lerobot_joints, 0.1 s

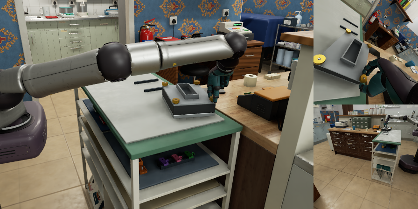R joints 29 74 69 29 -29 82 -73, 733 -62 942, 1 0 -100, 34 94 0, 31, tips 15 24 124, 23 70 126, 6 70 125, -10 40 66, -22 39 60. Torso joints 610. Base. Camera 218 -825 1294, 33 86 -40, 93 -35 2
{"j1.pos": 28.9, "j2.pos": 73.8, "j3.pos": 69.4, "j4.pos": 29.0, "j5.pos": -29.2, "j6.pos": 82.4, "j7.pos": -73.2, "grip.pos": 32, "thumb_x.pos": 14.9, "thumb_y.pos": 24.0, "thumb_z.pos": 124.3, "index_x.pos": 23.4, "index_y.pos": 70.2, "index_z.pos": 125.7, "middle_x.pos": 6.3, "middle_y.pos": 69.8, "middle_z.pos": 125.2, "ring_x.pos": -9.6, "ring_y.pos": 40.0, "ring_z.pos": 65.6, "little_x.pos": -21.6, "little_y.pos": 39.5, "little_z.pos": 59.5, "t1.pos": 610.0, "forward.pos": 0.0, "left.pos": 0.0, "turn_left.pos": 0.0}

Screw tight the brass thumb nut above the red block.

{"j1.pos": 27.9, "j2.pos": 74.6, "j3.pos": 69.6, "j4.pos": 26.6, "j5.pos": -29.0, "j6.pos": 85.0, "j7.pos": -75.3, "grip.pos": 33, "thumb_x.pos": 14.9, "thumb_y.pos": 23.4, "thumb_z.pos": 124.3, "index_x.pos": 23.4, "index_y.pos": 70.5, "index_z.pos": 125.7, "middle_x.pos": 6.3, "middle_y.pos": 70.0, "middle_z.pos": 125.7, "ring_x.pos": -9.6, "ring_y.pos": 40.0, "ring_z.pos": 65.6, "little_x.pos": -21.5, "little_y.pos": 39.5, "little_z.pos": 59.6, "t1.pos": 610.0, "forward.pos": 0.1, "left.pos": 0.0, "turn_left.pos": 0.0}
